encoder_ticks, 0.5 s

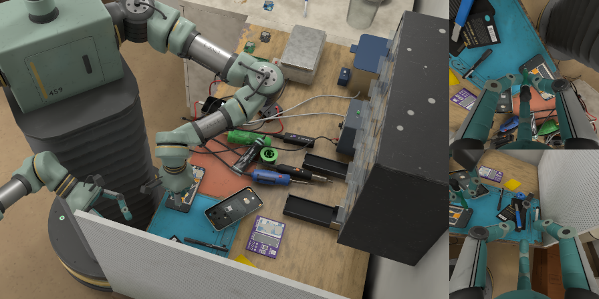R joints 78 31 -126 142 15 -94 -131, 411 -30 141, 71 50 -50, 49 -86 -15, 36, tips 0 -26 146, 23 13 147, -22 12 146. L joints 77 39 -95 125 105 -103 156, 380 147 96, 0 0 -100, -81 -59 0, 7, tips 0 15 146, 10 -4 147, -8 -3 146. Torso joints 377. Base. Camera 1015 -79 1259, -50 29 -82, 48 87 1
2932,2402,609,3667,2218,977,563,36,0,-26,146,23,13,147,-22,12,146,2919,2487,963,3471,3243,881,3820,7,0,15,146,10,-4,147,-8,-3,146,377,0,0,2048

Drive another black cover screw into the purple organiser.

2933,2402,609,3667,2219,976,563,36,0,-25,146,22,13,146,-22,12,146,2876,2484,1023,3475,3267,817,3158,27,0,-18,123,-18,18,122,18,18,122,376,0,0,2048
